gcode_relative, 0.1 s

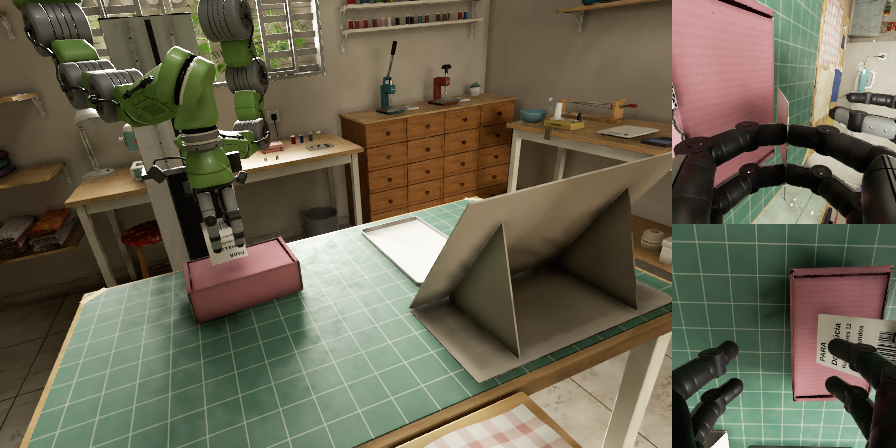R 626 31 179, 0 0 -100, -100 0 0, 74, tips 19 -45 147, 18 45 147, -18 45 147, -18 -46 147. L 519 30 146, 85 0 -53, 53 0 85, 0, tips 18 7 130, 18 -4 130, -18 -4 130, -18 7 131. Base. Camera 1274 -6 453, -85 33 -41, 40 91 -9

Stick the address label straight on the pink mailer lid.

T1 G91 G1 X0.1 Y0.5 Z-0.1 A0.0 B0.0 C0.0 S74.5
T2 G91 G1 X0.1 Y0.5 Z-0.1
